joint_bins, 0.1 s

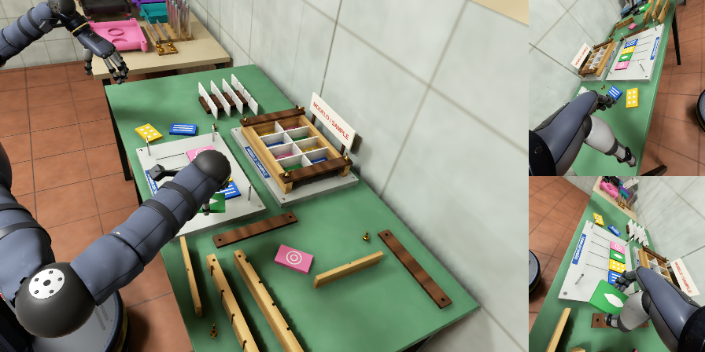R joints 76 81 -74 104 111 -63 -41, 478 -349 142, 0 0 -100, 52 85 0, 48, tips 15 16 124, 24 79 125, 6 79 125, -10 43 56, -22 42 51. L joints 35 58 -14 117 87 -87 -16, 460 269 174, 0 0 -100, -58 82 0, 96, tips 15 12 123, 21 -106 124, 4 -106 125, -13 -107 122, -28 -104 102. Torso joints 657. Base. Camera 181 -884 801, 48 55 -68, 80 -59 9

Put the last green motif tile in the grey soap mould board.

127 118 129 129 126 126 126 88 128 128 128 128 128 128 128 128 128 128 128 128 128 128 128 128 128 128 128 128 128 128 255 128 128 128 128 128 128 128 128 128 128 128 128 128 128 128 128 128 128 128
